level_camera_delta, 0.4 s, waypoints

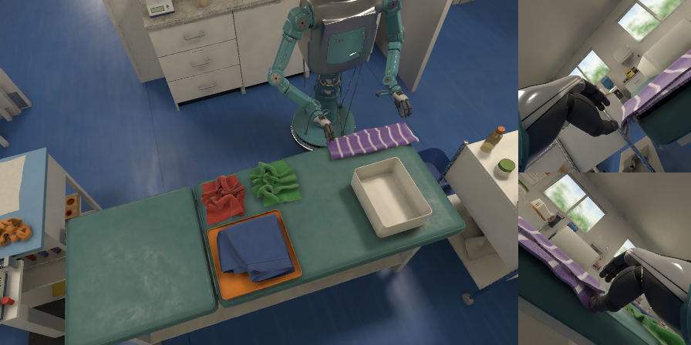R 279 1530 1188, 22 60 -77, 17 -80 -58, 44, tips 15 15 124, 21 74 125, 4 74 125. L 696 1511 1319, 21 64 -74, -18 77 61, 33, tips 15 -23 124, 21 -71 125, 4 -71 125. Base. Camera 2253, -6 84 54, 100 7 0

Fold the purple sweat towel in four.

R497505508501500501499t500503500i500503500m500502500 L495487518501500500505t500503500i500498500m500498500 B500500500
